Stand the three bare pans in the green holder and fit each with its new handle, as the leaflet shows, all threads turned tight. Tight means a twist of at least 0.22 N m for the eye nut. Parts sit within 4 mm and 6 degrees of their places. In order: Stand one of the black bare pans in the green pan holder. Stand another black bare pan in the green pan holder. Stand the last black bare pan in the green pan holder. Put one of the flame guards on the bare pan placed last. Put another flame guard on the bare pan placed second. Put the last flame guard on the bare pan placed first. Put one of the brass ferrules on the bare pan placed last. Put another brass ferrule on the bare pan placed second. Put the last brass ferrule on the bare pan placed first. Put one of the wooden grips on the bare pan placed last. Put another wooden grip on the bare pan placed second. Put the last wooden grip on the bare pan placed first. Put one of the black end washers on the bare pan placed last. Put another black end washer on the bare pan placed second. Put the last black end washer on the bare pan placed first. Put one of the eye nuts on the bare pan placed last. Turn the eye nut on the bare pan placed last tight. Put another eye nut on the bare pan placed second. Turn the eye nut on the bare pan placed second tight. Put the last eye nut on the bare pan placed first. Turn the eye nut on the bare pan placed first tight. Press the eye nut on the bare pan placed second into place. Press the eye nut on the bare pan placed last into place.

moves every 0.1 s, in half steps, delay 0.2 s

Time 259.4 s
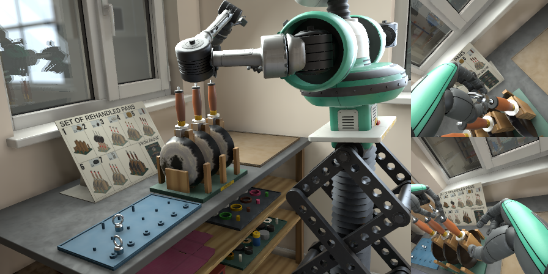C514 R547526619450548427417500556021t514522625i515572626m506543574r490540566l478539559e675504632 L503527590498600499578501437012t514467624i524441625m505440625r490457556l478458551e493511501

hold
L500500500502500499500
L502504499503500498500
L502508499502500496500
L503510498502500496500
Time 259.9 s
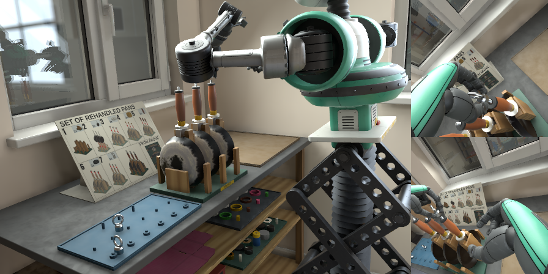C514 R547526619450548427417500556021t514522625i515572626m506543574r490540566l478539559e675504632 L503527590498600500578501437012t514467624i524441625m505440625r490457556l478458551e493512500

L502510499503500498500
L502510499
L500510500
L500508500
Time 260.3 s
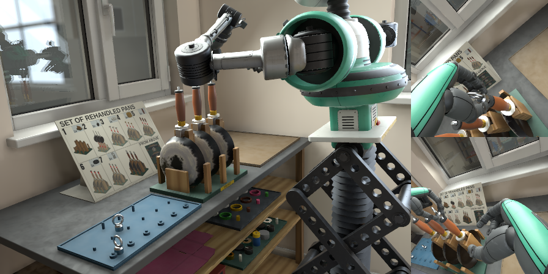C514 R547526619450548427417500556021t514522625i515572626m506543574r490540566l478539559e675504632 L504529590501600502578501437012t514467624i524441625m505440625r490457556l478458551e493514499

L500506500
hold
hold
hold
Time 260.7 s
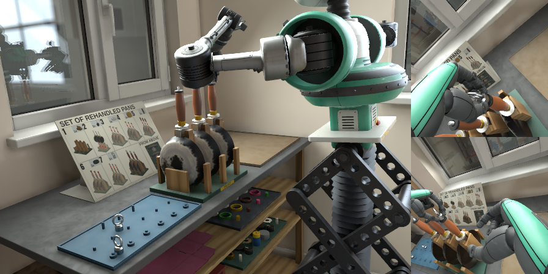C514 R547526619450548427417500556021t514522625i515572626m506543574r490540566l478539559e675504632 L504531590501600502578501437012t513467624i523441625m505440625r490457556l478458551e493515498

hold
L502500499
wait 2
L502502499499542498500t502481494i498511496e495504467
L502502499500584500500
L501502497501602502500t502482494m501510496
L501502497501604502500
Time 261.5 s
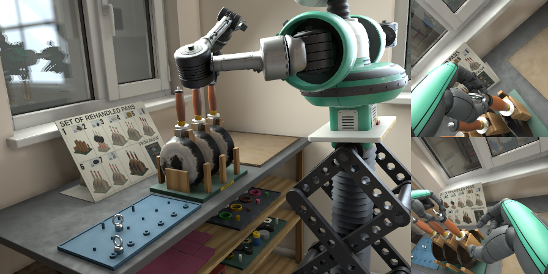C514 R547526619450547427417500556021t514522625i515572626m506543574r490540566l478539559e675504632 L504531590501600502571501429012t514467624i523442625m505440625r490457556l478458551e493515496

L502502499500604500500
L500502500502604499500
L500502500502604499500
L500500500501604502500
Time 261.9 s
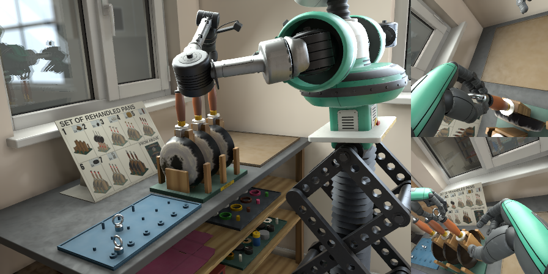C514 R547526619450548427417499556021t514522625i515572626m506543574r490540566l478539559e675504632 L504531589500600501505501400012t514468624i524442625m506439625r490457556l478458551e492519489

L501500502501604502500
L501500502501602502500
L501500502500602500500
L503502501501604502500t501487496i499508497m500507497e519458581
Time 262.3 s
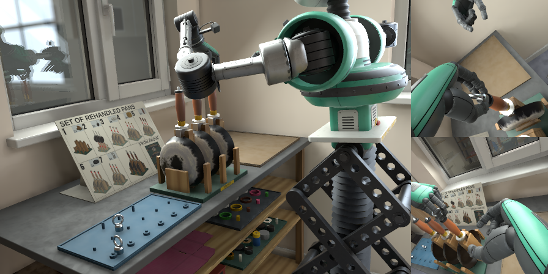C514 R547526619450548427417499556021t514522625i515572626m506543574r490540566l478539559e675504632 L504531590500600501435501424012t514468624i524442625m506440625r490457556l478458551e494521499

L503502501501604502500t500495499i499503499m500502499e521430572
L500500500499596503500t500500499i500499500m500499500e527420564
L500498500499560503500t500500499i500498500m500498500
L500498500498516501500t500501500i500498500m500497500e507474507
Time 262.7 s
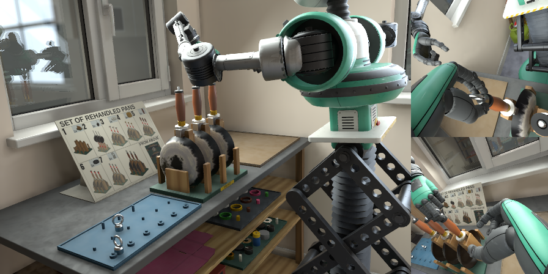C514 R547526619450548427417500556021t514522625i515572626m506543574r490540566l478539559e675504632 L504532590500600502401501488013t515469625i524442625m506440624r490457556l478458551e498513515

L499500498500460500500t500501500i500497500m500497500e480486458
L496500498500416500500t500504500i500493500m500494500r500501501l500501501
L497500495499396498500i500493500m500496500r500500503l500500503
L499500496501392497500r500501504l500501504
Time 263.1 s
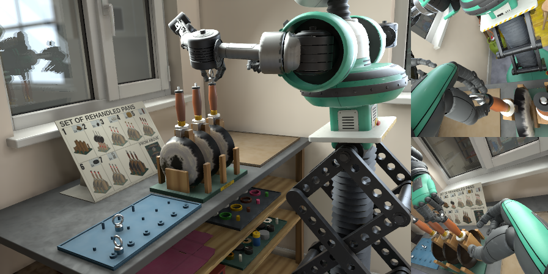C514 R547527619450547427417500556021t514522625i515572626m506543574r490540566l478539559e675504632 L504532590500600502400500503018t515471624i524439625m506437625r490457556l478458551e499505517

L500498500501390497500l501503504
L501496502501390497500t500499500r500503504l501502505e489490407
L501496502501390497500r500502504
L502498499502390499500r500502503
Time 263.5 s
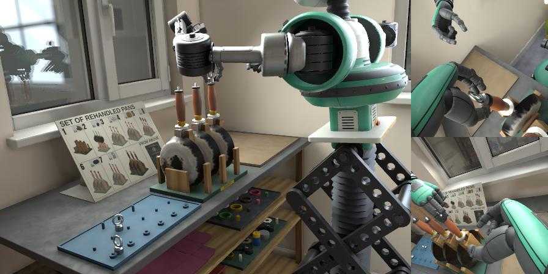C514 R547526619450548427417500556021t514522625i515572626m506543574r490540566l478539559e675504632 L504532590500600501425500434027t515475624i524432625m506433625r490458560l478460555e493508497

L502500499502392499500r500500502l500500502
L500498500502392499500r500500502e506454477
L501498502502392499500
L501496502502392499500r500499501
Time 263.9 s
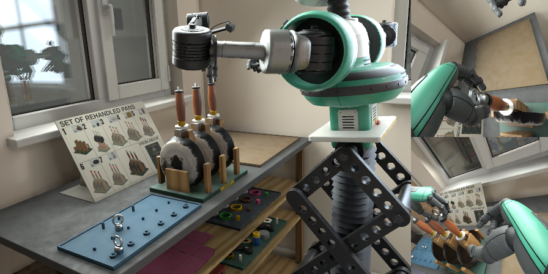C514 R547526619450548427417499556021t514522625i515572626m506543574r490540566l478539559e675504632 L504532589501600500494500400026t515474624i524432625m506433625r490461564l479461559e492502483

L501496502500392500500
L501498502500392500500e515456574
L501498502498392501500e524446585
L501498502497392499500
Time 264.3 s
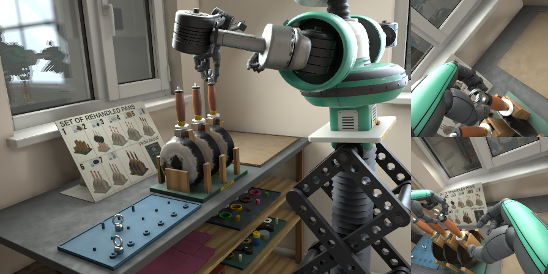C514 R547526619450548427417499556021t514522625i515572626m506543574r490540566l478539559e675504632 L504532589502600502566500425026t515474624i524432625m506433625r490460566l478461560e494493488

L501496502497392499500e537458593
L503500501497392499500t500498500i500502500m500502500e555436588
L500496500497392499500i499501500m500500501e568428582
L500494500498398501500t501492498i499504499m500503499r500500498l501500498e564448573
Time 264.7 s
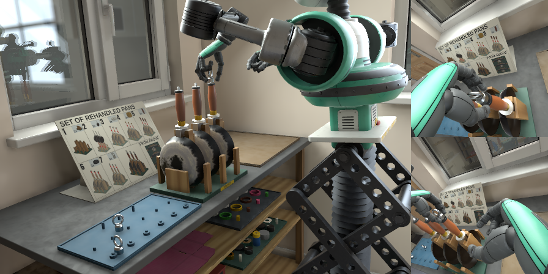C514 R547526619450548427417499556021t514522625i515572626m506543574r490540566l478539559e675504632 L504532590502600503600498493026t515474624i524432625m506433625r490460566l478461560e499484506

L503496501500436500500t500499500i500501500m500500501r499500500l501500500
L501498502500476500500t500494499i500503500m500503499r500500499l500500499
L499500498t500502501i500500501m500501501r500500501l500500501
Lt500500501m500502500
